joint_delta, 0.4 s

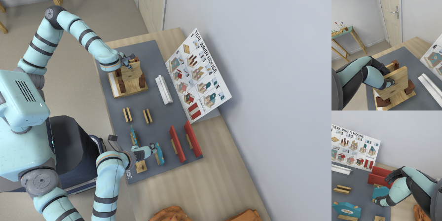R joints 90 89 -34 122 -122 98 -124, 500 -216 264, 13 43 -89, 96 -29 0, 48, tips 13 9 104, 18 70 105, 4 70 105. L joints 137 62 -97 104 -133 128 -59, 556 183 225, 45 -15 -88, 4 -98 19, 5, tips 13 -29 104, 18 -46 105, 4 -47 105. Torso joints 145. Base. Camera 463 -379 1044, 20 33 -92, 94 -34 9

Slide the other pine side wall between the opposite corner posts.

R500499499499500500499499t500500500i500500500m500500499 L529448455510462530508495t501489497i500507498m500504498 B500500500
